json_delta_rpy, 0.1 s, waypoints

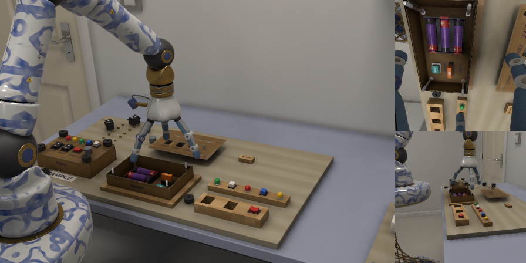R 444 -116 110, -5 -1 -100, 89 -46 -4, 142, tips 0 -94 140, 74 43 145, -74 43 145. Base. Camera -592 -832 766, 77 46 -44, 48 -87 -7

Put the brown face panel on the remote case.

{"arm": {"position": {"x": 51.5, "y": 7.2, "z": -3.3}, "rotation": {"roll": 0.5, "pitch": -1.0, "yaw": 7.8}, "thumb": {"thumb_x": 0.0, "thumb_y": -6.4, "thumb_z": -4.0}, "index": {"index_x": 11.9, "index_y": 6.9, "index_z": -7.0}, "middle": {"middle_x": -11.9, "middle_y": 6.4, "middle_z": -7.0}}, "base": {"forward": 0.0, "left": -0.8, "turn_left": 0.0}}
